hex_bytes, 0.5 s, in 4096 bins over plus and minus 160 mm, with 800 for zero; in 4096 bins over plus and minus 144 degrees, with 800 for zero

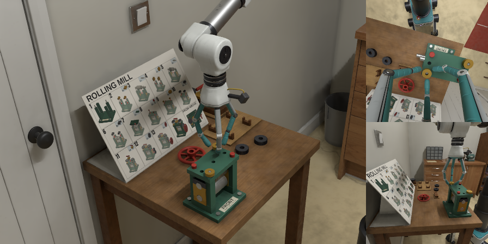R 50 810 1136, 0 100 0, -83 0 -56, 35, tips 0 -24 199, 21 12 199, -20 12 199. Base. Camera 972, -3 54 84, 100 6 0

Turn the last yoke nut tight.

80B7FD7F780080282EDEB80081F8067BF7E48068487D780D800800800
